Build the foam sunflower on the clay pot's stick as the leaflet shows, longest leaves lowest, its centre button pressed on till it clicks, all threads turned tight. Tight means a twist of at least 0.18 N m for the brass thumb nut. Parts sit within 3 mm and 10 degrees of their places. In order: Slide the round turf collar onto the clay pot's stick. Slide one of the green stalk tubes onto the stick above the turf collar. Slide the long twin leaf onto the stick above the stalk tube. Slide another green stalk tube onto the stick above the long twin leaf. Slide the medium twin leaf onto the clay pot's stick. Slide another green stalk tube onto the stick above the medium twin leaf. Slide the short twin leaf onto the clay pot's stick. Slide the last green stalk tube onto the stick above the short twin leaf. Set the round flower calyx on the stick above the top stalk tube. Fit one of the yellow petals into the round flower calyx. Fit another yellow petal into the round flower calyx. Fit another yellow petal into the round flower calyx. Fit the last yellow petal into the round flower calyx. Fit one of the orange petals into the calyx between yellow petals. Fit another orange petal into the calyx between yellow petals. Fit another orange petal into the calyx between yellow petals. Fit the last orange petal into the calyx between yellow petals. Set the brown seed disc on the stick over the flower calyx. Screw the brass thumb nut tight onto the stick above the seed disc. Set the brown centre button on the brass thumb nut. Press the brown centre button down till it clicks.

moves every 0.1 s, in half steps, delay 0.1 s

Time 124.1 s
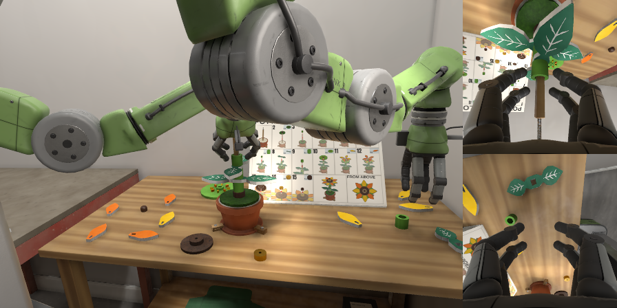C515 R597566392499600500461500408048t518468647i518532646m482532646r482468646e536510345 L497543429498577564400500497043t519529647i518470647m482473646r482526646e429518362

R534532469500564500500 L499430441
R535532470500562500500 L495430438r500501500
R535532470499562498500 L477450447494500501500r500501500
R535532470501562497500 L450480460487500500500
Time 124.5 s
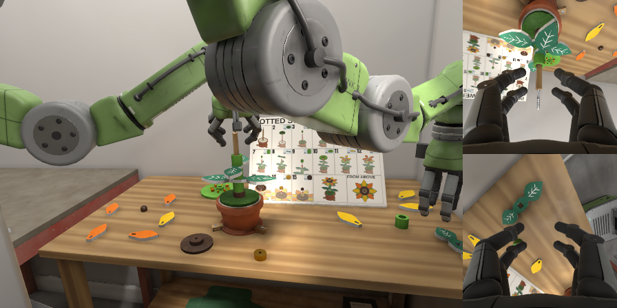C515 R604573386499600500425499434048t518468647i518532646m482532646r482468646e540512344 L497530417498577564400500497044t519530647i518470647m482470646r482530646e430514360

R532532469501564497500 L426506484479498499500
R532530469499564498500 L413524508476498500500
R531528472499560498500e514500498 L419530534474498501500e459508506
R534530473499558498500e512500497 L431530555476498500500e477510513
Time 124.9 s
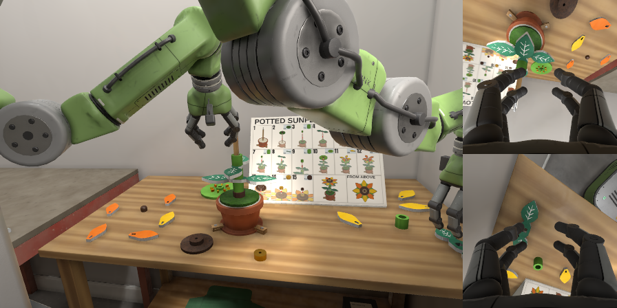C515 R612580380499600500403499474048t518468647i518532646m482532646r482468646e544513342 L482532415499585553400500497044t519530647i518470647m482470646r482530646e420513358

R526526476500550500500e522494494 L443526567478500500500
R522518481500538500500 L447524571480500500500
R511508490502522499500 L448524573482500500500
R502502495 L445526575482498500500
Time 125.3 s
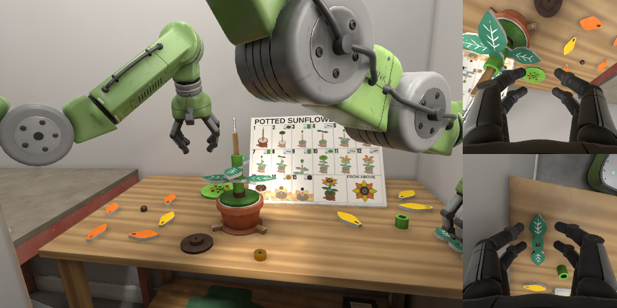C515 R617585376499600500400499505048t518468647i518532646m482532646r482468646e549512341 L471538429499592539400500497044t519530647i518470647m482470646r482530646e416514361

L440524579479500499500
R497496499499500498500 L437526583479500499500
R497498499 L438528585479500499500
L440528584480500500500
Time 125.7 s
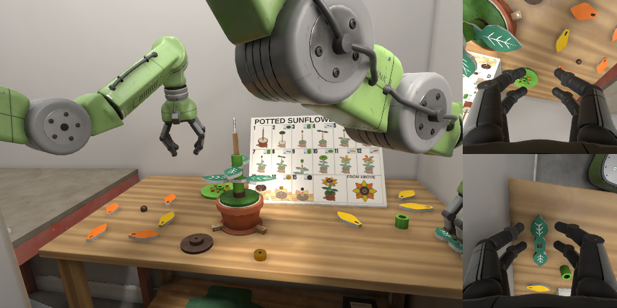C515 R617585375500600500400500508048t518468647i518532646m482532646r482468646e549512341 L459544445499597524400500497044t519530647i518470647m482470646r482530646e418513370

L443526580482500500500
L448524573484500499500
L452522567484500499500
L454520562485500501500
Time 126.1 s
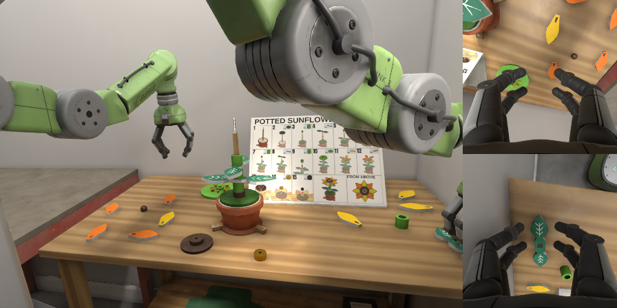C515 R618585375500600500400500508048t518468647i518532646m482532646r482468646e549512341 L449550461500600510400500497044t519530647i518470647m482470646r482530646e419509385

L459516555487500500500
L466514545491500500500
L476510529496500500500
L488504512
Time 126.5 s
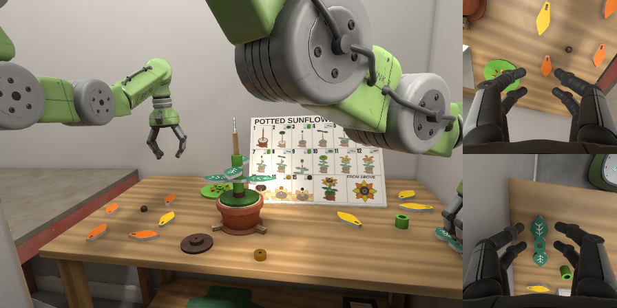C515 R617585376500600500400500507048t518468647i518532646m482532646r482468646e549512341 L441554472500600500400500497044t519530647i518470647m482470646r482530646e418505398

hold
hold
hold
R497510499
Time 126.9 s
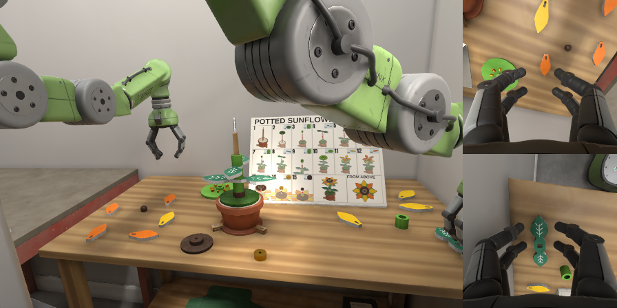C515 R617585375500600500400500508048t518468647i518532646m482532646r482468646e549512341 L440554472500600500400500497044t519530647i518470647m482470646r482530646e418505399

R498524501
R498534501
R498536501
R497534499
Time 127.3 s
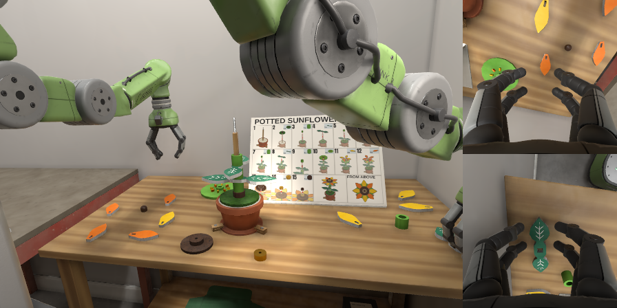C515 R618591376499600500400499508048t518468647i518532646m482532646r482468646e550512341 L440554472500600500400500497044t519530647i518470647m482470646r482530646e418505399

R497526499
R498512501
R497504499
hold
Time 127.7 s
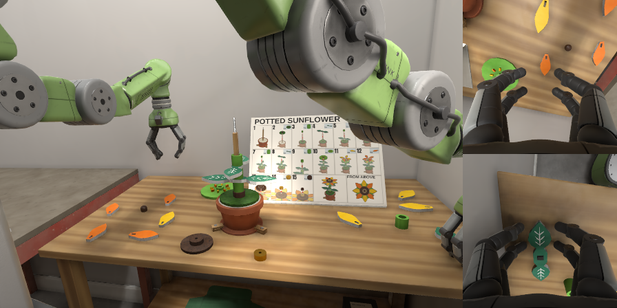C515 R618595376500600500400500508048t518468647i518532646m482532646r482468646e551512342 L441554472500600500400500497044t519530647i518470647m482470646r482530646e418505399

hold
Rt500503500i500498501m500498501r500502501
Rt500505500i500496500m500495500r500504500
Rt500505500i500495500r500505500
Rt500505500i500495500m500495500r500505500
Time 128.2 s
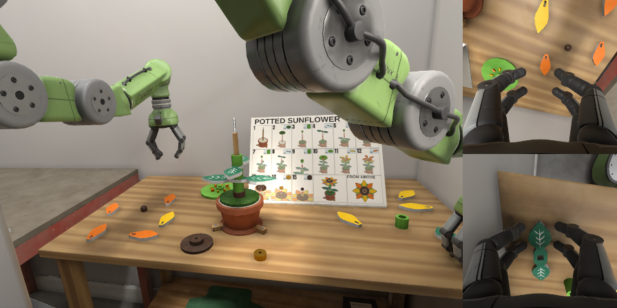C515 R618595376500600500400500508045t518470647i518531647m482531647r482469647e551512342 L440554472500600500400500497044t519530647i518470647m482470646r482530646e418505399

Rt500505500i500495500m500495500r500505500
Rt500505500i500495500m500495500r500505500
Rt500505500i500495500m500495500r500505500
Rt500505500i500495500m500495500r500505500
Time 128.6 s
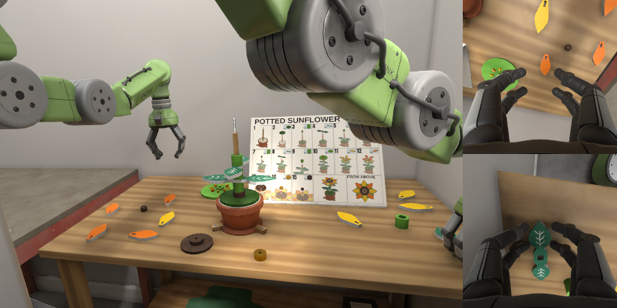C515 R618595376500600500400500508033t518476647i518526647m482525647r482474646e551512342 L440554472500600500400500497044t519530647i518470647m482470646r482530646e418505399

Rt500505500i500495500m500495500r500505500
Rt500505500i500495500m500495500r500505500
Rt500501500i500495500m500500499r500501500
Rt500502499i500499499m500498499r500502499
